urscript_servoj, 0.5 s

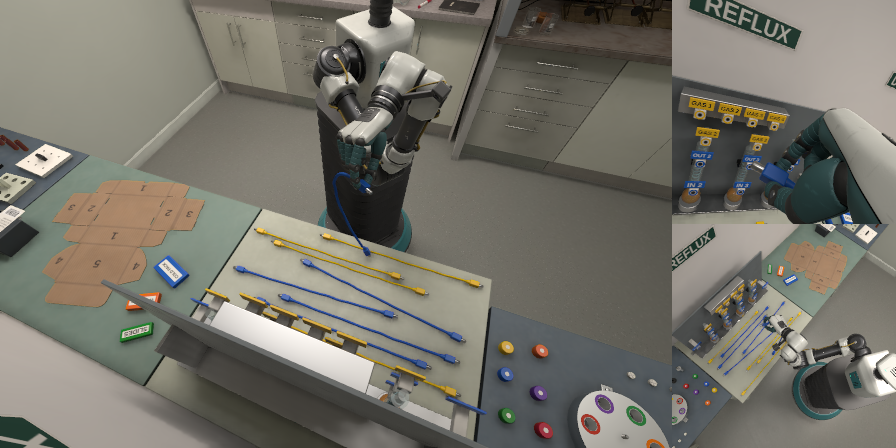R joints 62 2 107 -58 -106 34, 485 -386 1245, 41 -37 -83, 12 -88 45, 3, tips 17 35 124, 16 60 124, 7 45 62, -10 43 56, -22 42 51. Torso joints 313. Base. Camera 811 -623 1679, -50 27 -82, 52 85 -4
servoj([1.0865, 0.0320, 1.8659, -1.0064, -1.8584, 0.5892])
rq_move(246)
set_thumb([0.017, 0.035, 0.124])
set_index([0.016, 0.060, 0.124])
set_middle([0.007, 0.045, 0.062])
set_ring([-0.010, 0.043, 0.056])
set_little([-0.022, 0.042, 0.051])
set_torso([0.313])
set_base([0.000, 0.000, 0.0000])

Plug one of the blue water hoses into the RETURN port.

servoj([1.0888, 0.0203, 1.8566, -1.0175, -1.8509, 0.5900])
rq_move(255)
set_thumb([0.016, 0.045, 0.120])
set_index([0.018, 0.049, 0.120])
set_middle([0.007, 0.045, 0.063])
set_ring([-0.010, 0.043, 0.055])
set_little([-0.021, 0.042, 0.051])
set_base([-0.049, -0.032, -0.0461])
